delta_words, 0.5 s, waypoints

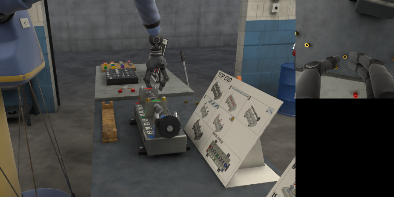R 41 407 1416, 0 100 0, -95 0 -30, 23, tips 0 -23 176, 15 22 178, -15 22 178. Base. Camera 513, -1 31 95, 100 2 0

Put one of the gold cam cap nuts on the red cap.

R left 7 down 59 away 27 ccw 12 open 1t500500500i500501500m500500500
